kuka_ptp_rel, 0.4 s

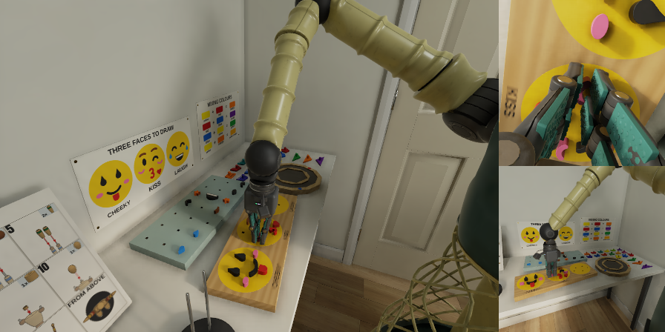R joints 130 33 23 119 -73 -41 -5, 633 -236 49, 1 0 -100, 90 -43 1, 10. Torso joints 568. Base. Camera 751 277 510, -15 -89 -43, -99 16 0

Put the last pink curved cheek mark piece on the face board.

PTP_REL {A1 -0.30, A2 -0.05, A3 -0.19, A4 -0.14, A5 -0.25, A6 0.31, A7 0.04}
GRIP(0.0)
